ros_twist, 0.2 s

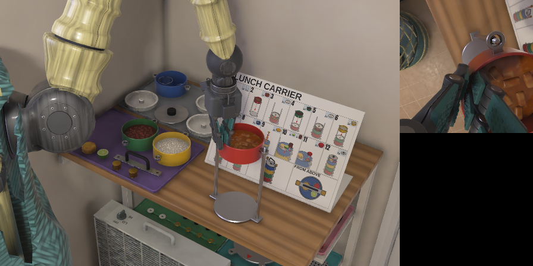R 247 -607 1119, 0 -1 -100, 8 -100 1, 8. Base. Camera -883 -269 1985, 79 -20 -59, -23 -97 2

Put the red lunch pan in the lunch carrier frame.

twist: {linear: {x: 0.000, y: -0.001, z: -0.043}, angular: {x: 0.00, y: 0.00, z: 0.00}}
gripper: {position: 0.000}
cmd_vel: {linear: {x: 0.000, y: 0.000}, angular: {z: 0.00}}
